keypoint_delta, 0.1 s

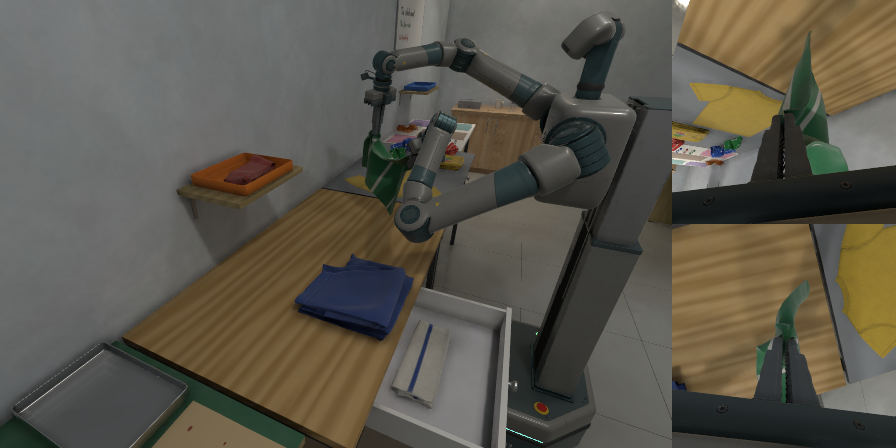R 160 337 1406, -6 98 17, 77 -6 64, 5. L 289 432 1275, -18 72 67, -93 9 -35, 3. Base. Camera 1479, 0 48 88, 100 1 0

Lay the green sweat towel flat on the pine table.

R489518504504499505500501491 L499489500514515486505514484 B500500500
